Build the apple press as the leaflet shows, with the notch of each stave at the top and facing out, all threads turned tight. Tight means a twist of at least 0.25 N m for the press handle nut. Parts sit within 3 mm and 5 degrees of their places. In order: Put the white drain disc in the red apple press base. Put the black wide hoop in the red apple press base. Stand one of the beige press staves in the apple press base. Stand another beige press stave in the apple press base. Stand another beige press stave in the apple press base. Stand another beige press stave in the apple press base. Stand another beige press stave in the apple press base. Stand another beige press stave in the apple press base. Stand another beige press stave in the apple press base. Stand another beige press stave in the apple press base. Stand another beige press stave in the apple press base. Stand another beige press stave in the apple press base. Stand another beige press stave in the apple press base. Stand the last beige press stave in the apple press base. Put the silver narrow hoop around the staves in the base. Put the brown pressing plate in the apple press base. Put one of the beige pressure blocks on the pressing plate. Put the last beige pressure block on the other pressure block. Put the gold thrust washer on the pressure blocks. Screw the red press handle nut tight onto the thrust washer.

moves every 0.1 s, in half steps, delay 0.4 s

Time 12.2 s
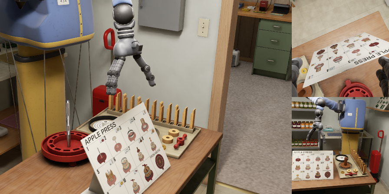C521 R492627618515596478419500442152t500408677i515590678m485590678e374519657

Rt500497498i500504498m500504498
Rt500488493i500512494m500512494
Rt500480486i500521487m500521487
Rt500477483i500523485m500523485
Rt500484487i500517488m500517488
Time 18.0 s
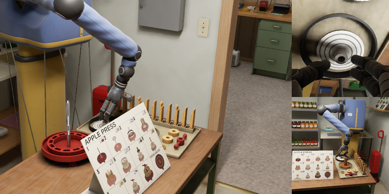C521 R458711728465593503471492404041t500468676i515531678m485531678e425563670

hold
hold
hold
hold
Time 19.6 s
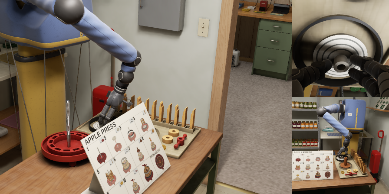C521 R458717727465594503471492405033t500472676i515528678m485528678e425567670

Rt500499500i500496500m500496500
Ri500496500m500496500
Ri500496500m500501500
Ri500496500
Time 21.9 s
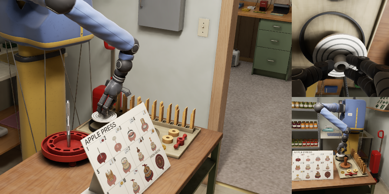C521 R456699723466594506460492409019t500478676i515520677m485519677e417556666

R463416422499550502500
R461416421502552501500e370470477
R459418421502552501500e372472484
R459416421499552502500
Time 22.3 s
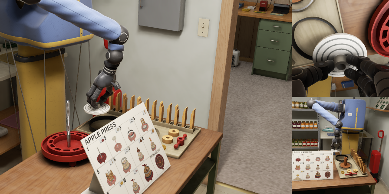C521 R448682706470594518432492427019t500478675i515520677m485519677e392546655

R461416421499552502500
R463416422499552502500
R461418421499550502500
R460418423500548500500e406492509
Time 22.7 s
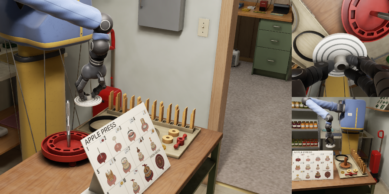C521 R440665689479593528410493457019t500478675i515520677m485519677e364539650

R459428423500546500500e414490511
R462464426500540500500e435488512
R467506434499534502500e453500507
R480542459499528502500e472518501
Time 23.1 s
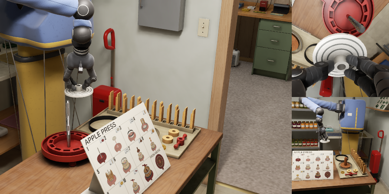C521 R432648672490593534401492493019t500478675i515520677m485519677e339536650

R491556484499520502500
R498540499500510500500
hold
R501496504498500499500
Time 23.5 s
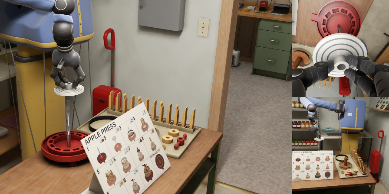C521 R425644657500593536403492521019t500478675i515520677m485519677e323535652

hold
hold
R497500508499500502500
R495506509501500504500
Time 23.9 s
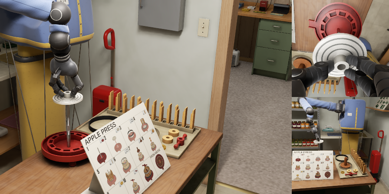C521 R425651656502593536404492527019t500478675i515520677m485519677e321538652

R497510509
R498512506
R499514504
R499518502
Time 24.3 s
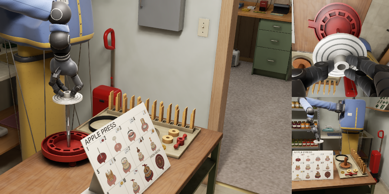C521 R424651656501593536404491527019t500478675i515520677m485519677e321538652

R499536504
R499556504
R499568502e517522493
R499568502
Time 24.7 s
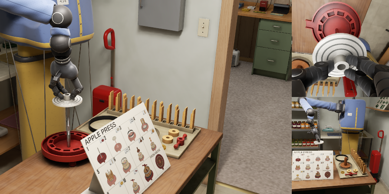C521 R424654657500593536404490527019t500478675i515520677m485519677e322539651

R499566504
R499568504e509554492
R497566503e506556494
R497568501e516544495
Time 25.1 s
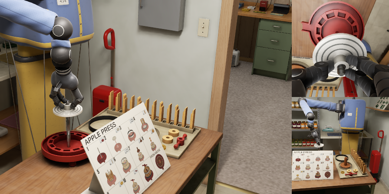C521 R424667657500593537404489527019t500478675i515520677m485519677e325543650

R499566504
R499568504
R499568504
R499566504e518544498
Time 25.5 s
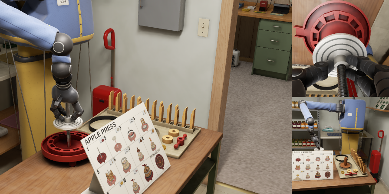C521 R424680657500593537404489527019t500478675i515520677m485519677e327552649

R497566501e511554498
R497564501t500532484i500471487m500472487
R497546501
R499524504
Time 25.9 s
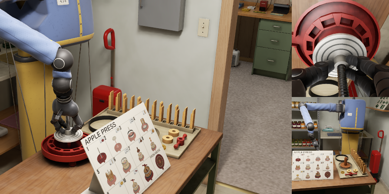C521 R424696657500593537404489527018t500478675i515520677m485519677e332558648

hold
hold
Rt500525489i500478491m500479491
Rt500509497i500492498m500493498
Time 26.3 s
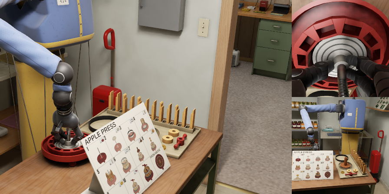C521 R424708657500593537404489527018t500478675i515520677m485519677e334567647

R499498504t500499500i500501500m500501500
R499494502t500498500i500502500m500502500
R499482496t500498500i500503500m500503500
R499464489t500497500i500504500m500504500
R501448484t500487500i500513500m500515500
R501442485t500480500i500520500m500522500
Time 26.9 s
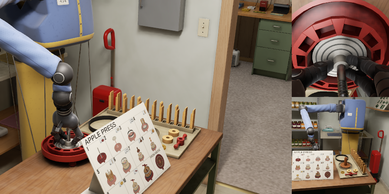C521 R424708657500593536404489527022t500476676i515521677m485520678e334567647

R500438494t500475500i500526500m500526500
R501432503t500474500i500527500m500527500
R505424510t500473500i500528500m500527500e493466502
R509420518499498502500t500476500i500527500m500527500e496466501
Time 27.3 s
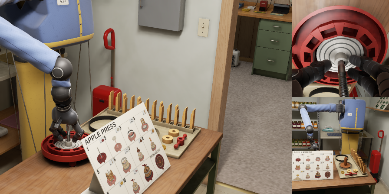C521 R424701654501593536404490527041t500466676i515530677m485530678e332565648

R514422532500494500500t500473500i500527500m500525500e499472502
R519432544500490500500t500475498i500525498m500522499e506480500
R527450558501486498500t500475492i500525492m500526492e522482499
R534468568501484498500t500482491i500519491m500521490
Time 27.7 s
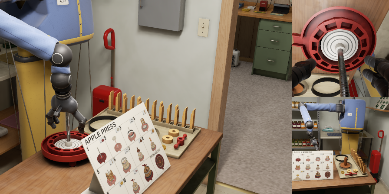C521 R425687654501593536404490527108t500433677i515564678m485564678e329559648

R536492575501484498500t500488493
R538506576501484498500t500493496
R536518573501484498500t500498499
R535524573501482498500i500501499e554510495
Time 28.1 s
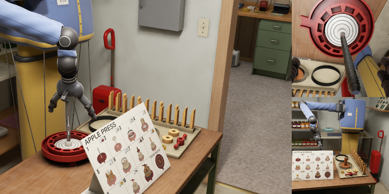C521 R429675663499594535402491520152t500401672i515597674m485596674e329553648

R533528570501482496500t500501500e554512497
R533530572501482496500e554514497
R533532570501482496500
R533532570501482496500
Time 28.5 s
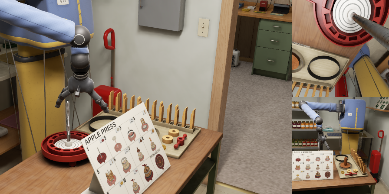C521 R436676677496594535401492510152t500392667i515605669m485605669e338554647

R533532570501484496500
R533532570501484496500
R533532570501484496500e565520507
R533532570501484498500
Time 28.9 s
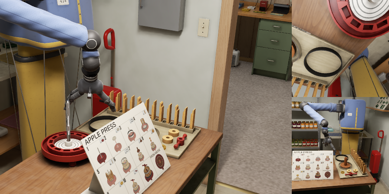C521 R444684693493593535400494495152t500393667i515605668m485606668e351556647

R533532570501486498500
R532534568501488498500
R530538563499490496500
R527544558
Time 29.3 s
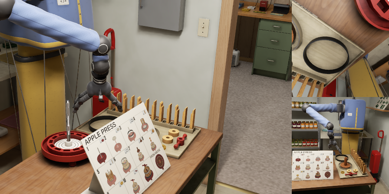C521 R451692707490593535402496483152t500393667i515605668m485606668e365561648

R521550545501498498500
R513556532e532536511
R506552519
R503542509
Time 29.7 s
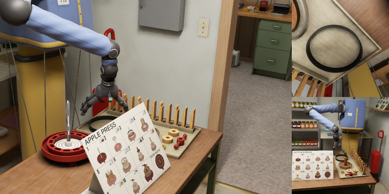C521 R457700720489593534403498474152t500393667i515605668m485606668e379566650

R501524504
hold
hold
hold
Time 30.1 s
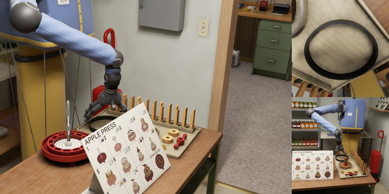C521 R460711725488593534404498474152t500393667i515605668m485606668e387573653

R499500504
R496508507
R496524505
R497536503498500499500
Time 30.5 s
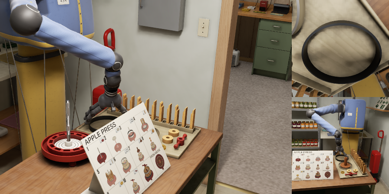C521 R460713726489593534403498474152t500393667i515605668m485606668e387576653

R499532502
R499520504
hold
hold
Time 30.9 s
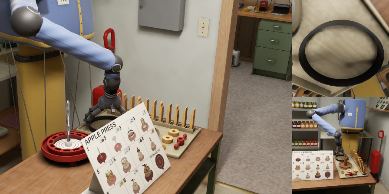C521 R459717726489593534403498474152t500393667i515605668m485606668e387577653

hold
Rt500505504i500496504m500495504
hold
R499498502t500506504i500494504m500495504
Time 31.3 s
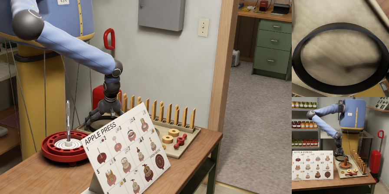C521 R459721726489593534404498474152t500393667i515605668m485606668e388581654

Rt500507504i500491505m500494504
Rt500502501i500491505m500498501
Rt500506503i500493503m500493503
Rt500521508i500483506m500481507
Rt500537512i500471509m500470510
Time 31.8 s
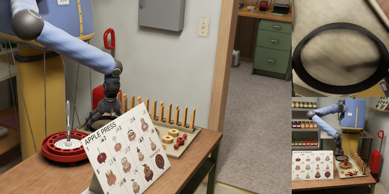C521 R459721726489594534403498474152t500397670i515603671m485602671e388581654

Rt500542512i500467510m500466510
hold
Rm500465511
Ri500467510
hold
R499498502
R499494502
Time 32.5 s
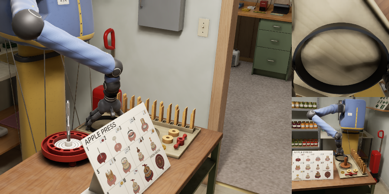C521 R459721726489594534403498474152t500402673i515598673m485599673e388580654

R501478503
R501452504
R501422498e482452490
R500398487e477438488
R503388467
R503394440502504501500
R502408418502510501500
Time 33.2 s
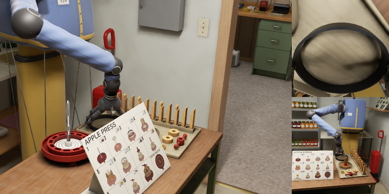C521 R459717726489594534403498474152t500402673i515598673m485599673e387578653

R503418404499512502500e447446488
R503424402499514502500e452452492
R503424402499516502500e455454495
R500422401500516500500
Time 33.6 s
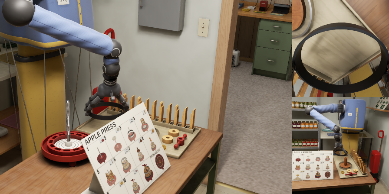C521 R460696719490594534403499475152t500402673i515598673m485599673e380565651

R495422401500516500500
R486422404500518500500
R478420408499518502500
R464420414499518502500t500539511m500464511e439466500
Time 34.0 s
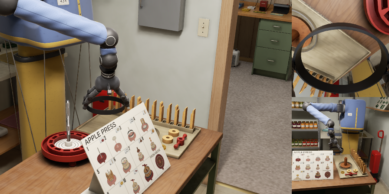C521 R460680698493593535401498485152t500402673i515598673m485599673e368555649

R448420423499518502500e425466502
R427428435500520500500e412480504
R409440450500518500500e392492506
R401476462499518502500e396508507
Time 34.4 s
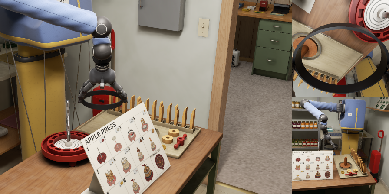C521 R458665678498593536400499498152t500402673i515598673m485599673e356548648

R407520469499516502500e411526508
R426558475499514502500e435540505
R449584483499514502500e459544503
R467594491500514500500e474542502
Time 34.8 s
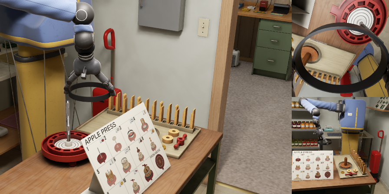C521 R444651663503593536401499512152t500402673i515598673m485599673e335542649

R477596494500512500500e485540499
R482592496500512500500e494540498
R486590497498512499500e499538497
R489590501498508499500e506538496
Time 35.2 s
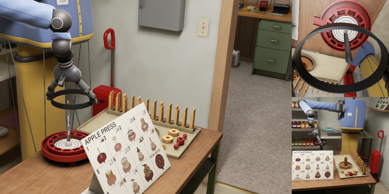C521 R428661657506593535403498523152t500402673i515598673m485599673e320549650

R493590502e516538495
R497586501
R499570502
R499548502
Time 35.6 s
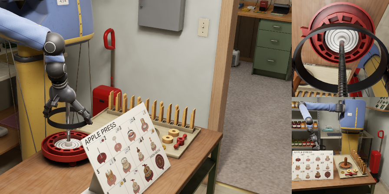C521 R424682656509593535405497531152t500402673i515598673m485599673e318557650

R499520504
hold
Ri500468510m500463511
R499494502500502500500
